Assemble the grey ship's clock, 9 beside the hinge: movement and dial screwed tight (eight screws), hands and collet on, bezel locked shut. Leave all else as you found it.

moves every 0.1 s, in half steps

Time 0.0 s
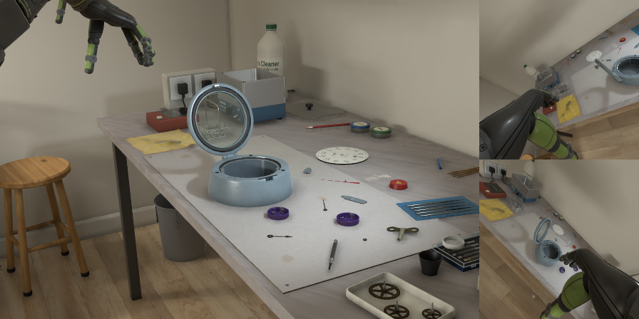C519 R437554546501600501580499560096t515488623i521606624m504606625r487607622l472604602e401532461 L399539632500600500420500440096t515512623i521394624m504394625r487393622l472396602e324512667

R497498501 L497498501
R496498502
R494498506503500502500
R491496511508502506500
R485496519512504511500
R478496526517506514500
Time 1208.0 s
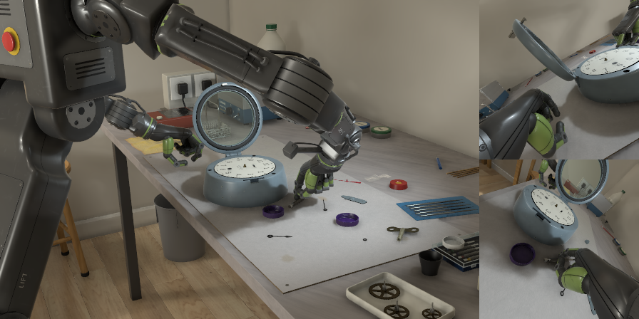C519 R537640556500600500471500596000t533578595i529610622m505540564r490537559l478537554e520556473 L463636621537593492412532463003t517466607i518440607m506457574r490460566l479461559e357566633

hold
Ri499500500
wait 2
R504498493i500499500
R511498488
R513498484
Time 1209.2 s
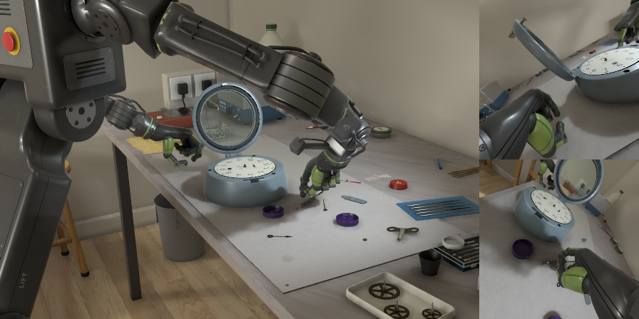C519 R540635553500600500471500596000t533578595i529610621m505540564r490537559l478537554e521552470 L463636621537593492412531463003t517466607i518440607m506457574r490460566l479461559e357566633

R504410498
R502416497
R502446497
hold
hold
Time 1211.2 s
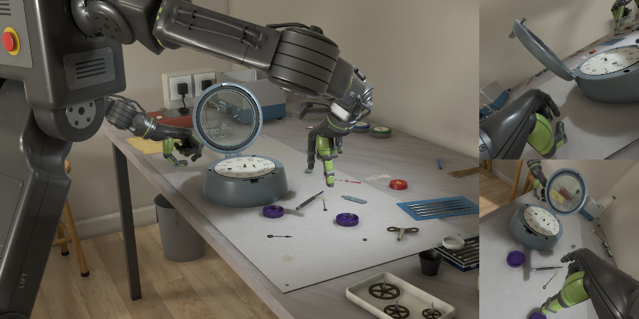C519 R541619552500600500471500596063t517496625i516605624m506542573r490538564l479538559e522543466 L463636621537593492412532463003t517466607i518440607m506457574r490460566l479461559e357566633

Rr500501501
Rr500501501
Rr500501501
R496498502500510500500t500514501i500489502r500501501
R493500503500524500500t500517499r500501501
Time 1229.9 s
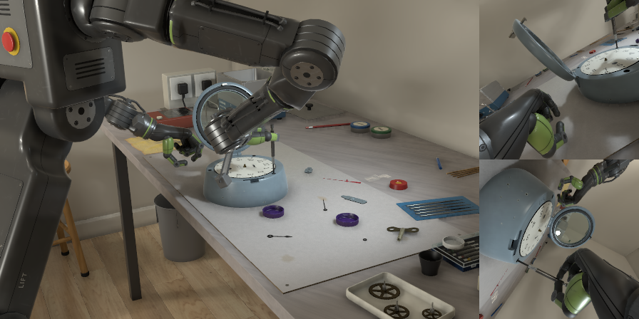C519 R517603575583523550449499586000t518535606i519552608m507545563r490543556l478542551e528544484 L463636621537593492413532463003t517466607i518440607m506457574r490460566l479461559e357566633

R497508501t499505498i501494495
R497508501
R498508499
R498510499
R498510499
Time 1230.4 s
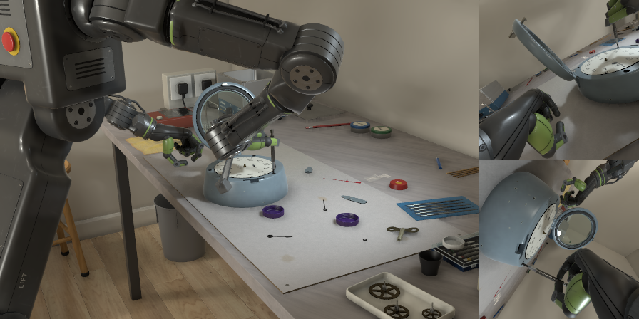C519 R516606575583523550449498586000t517535606i519552608m507545563r490543556l478542551e527546485 L463636621537593492413532463003t517466607i518440607m506457574r490460566l479461559e357566633

R498508499
R498508499
R498508499
R498508499
R497508498
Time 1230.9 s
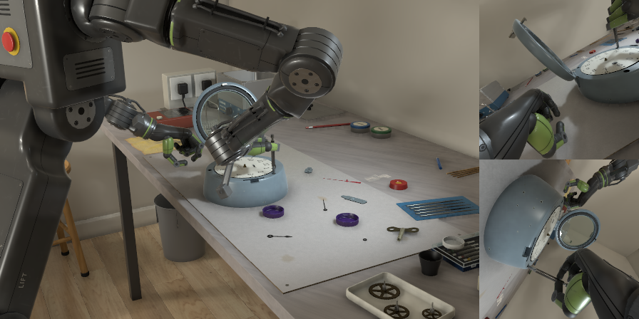C519 R516609575583523550449498586000t517535606i519552608m507545563r490543556l478542551e527547486 L463636621537593492413532463003t517466607i518440607m506457574r490460566l479461559e357566633

R497508498
R498508499
R498496499
hold
hold
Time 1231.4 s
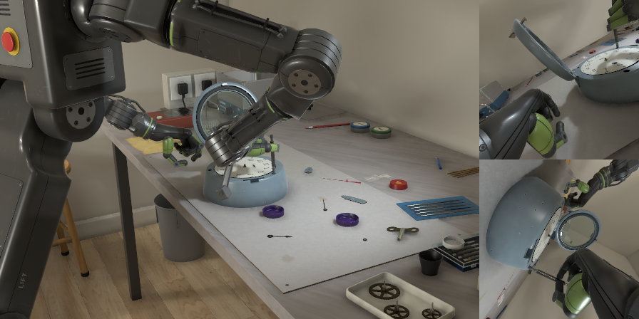C519 R516610575583523550449499586000t516535606i519552608m507545563r490543556l478542551e527548486 L463636621537593492413532463003t517466607i518440607m506457574r490460566l479461559e357566633

hold
hold
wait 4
R501498503498500503500t502505499i501494496
R502500504497500508500
R501504503
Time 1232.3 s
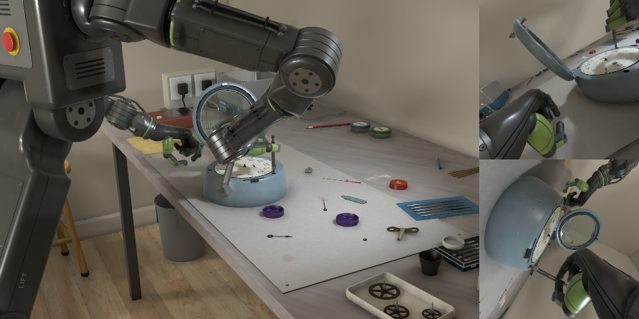C519 R517610576583527550449498586000t517535606i519552608m507545563r490543556l478542551e527547486 L463636621537593492413532463003t517466607i518440607m506457574r490460566l479461559e357566633

R499508502499500502500
hold
hold
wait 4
R497500498
R498504496
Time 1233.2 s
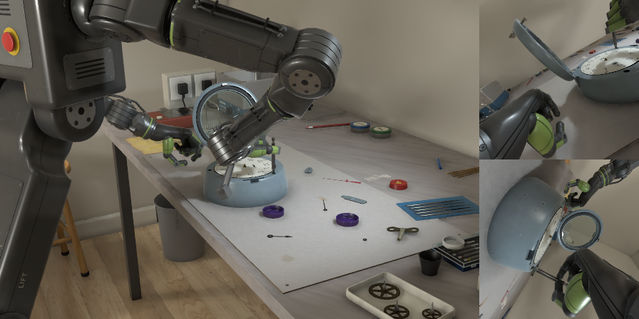C519 R517611576582527550449498586000t517535606i519552608m507545563r490543556l478542551e527548487 L463636621537593492413532463003t517466607i518440607m506457574r490460566l479461559e357566633

hold
hold
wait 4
R499500497
R499504497
R499508497
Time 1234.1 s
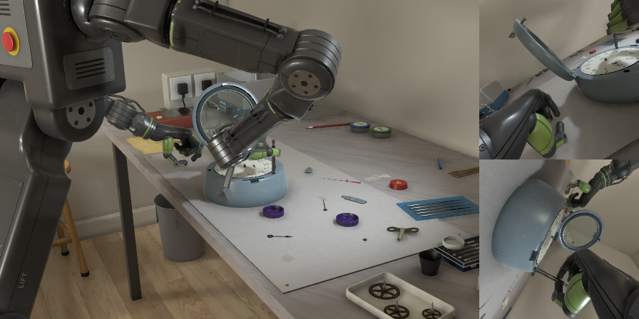C519 R517613575582527550449498586000t517535606i519552608m507545563r490543556l478542551e527548487 L463636621537593492413532463003t517466607i518440607m506457574r490460566l479461559e357566633

R498510499
R498512499
R497514498
R497510498
hold
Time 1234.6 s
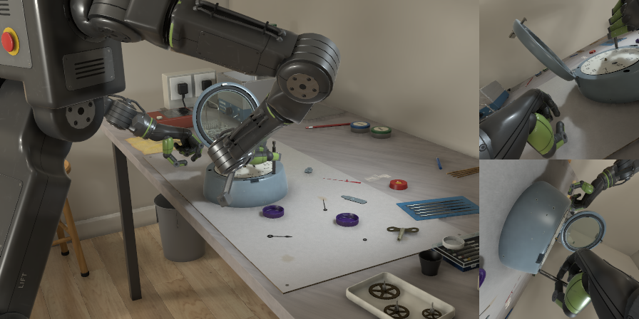C519 R517615575583527550449498586000t516535606i519552608m507545563r490543556l478542551e526550488 L463636621537593492413532463003t517466607i518440607m506457574r490460566l479461559e357566633

hold
hold
R498504499
R498508499
R497510498
R497510498
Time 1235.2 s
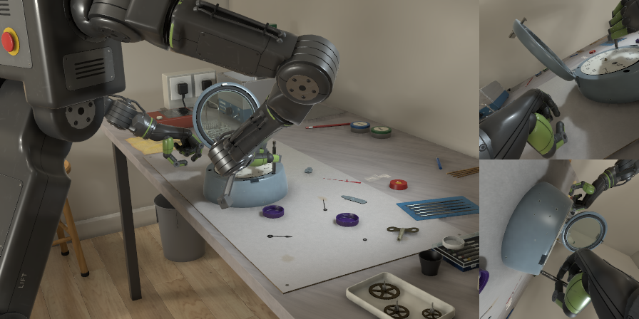C519 R517616576583527550449498586000t516535606i519552608m507545563r490543556l478542551e526551488 L463636621537593492413532463003t517466607i518440607m506457574r490460566l479461559e357566633

R497510498
R497510498
R497508498
R498506499
hold
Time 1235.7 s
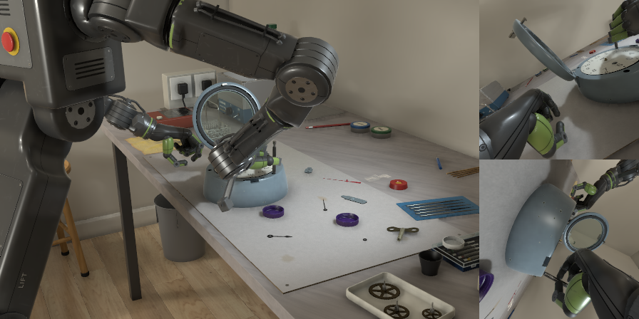C519 R517618576583527550449498586000t516535606i519552608m507545563r490543556l478542551e526552489 L463636621537593492413532463003t517466607i518440607m506457574r490460566l479461559e357566633

R497502498
hold
Rt502505498
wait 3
R497498498
R497494498
R497494498498500496500
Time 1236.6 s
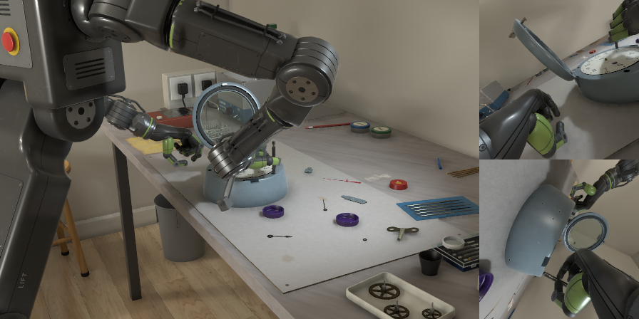C519 R517617575583527550449498586000t517535606i519552608m507545563r490543556l478542551e526551489 L463636621537593492412532463003t517466607i518440607m506457574r490460566l479461559e357566633

R496494499494500494500
hold
hold
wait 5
R498502499
R498504499
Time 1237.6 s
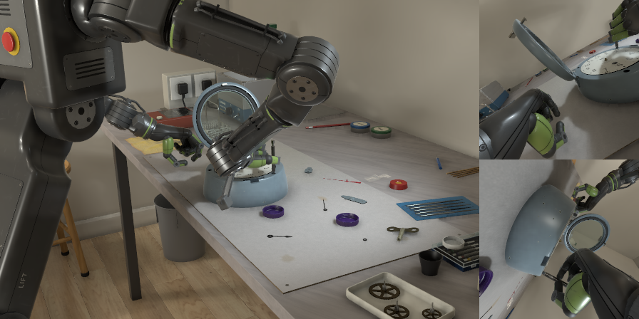C519 R517617575583526549449501586000t517535606i519552608m507545563r490543556l478542551e526551489 L463636621537593492413532463003t517466607i518440607m506457574r490460566l479461559e357566633

R497504501
R497504501
R498506499
Re501500510
hold
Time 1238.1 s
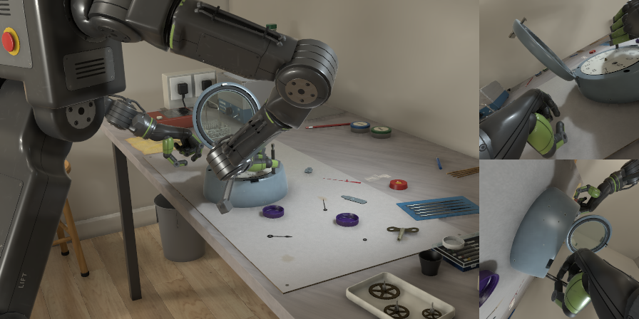C519 R517619575583526549449501586000t517535606i519552608m507545563r490543556l478542551e526552490 L463636621537593492413532463003t517466607i518440607m506457574r490460566l479461559e357566633

hold
hold
R498500499
R498502499
R498504499
R498504499
